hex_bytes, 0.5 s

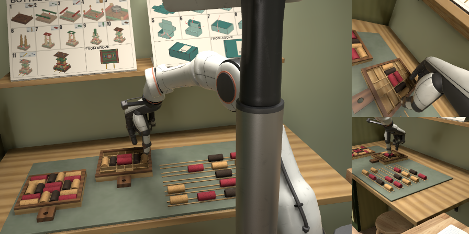R -156 541 1140, -1 100 2, -53 -2 85, 41, tips 21 23 177, 21 110 178, 9 62 105, -14 57 94, -30 56 84. Base. Camera 629, -2 36 93, 100 6 0

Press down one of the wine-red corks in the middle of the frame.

8C68327D87C1817395B10800800800800800800800800800800800800800800800800800800
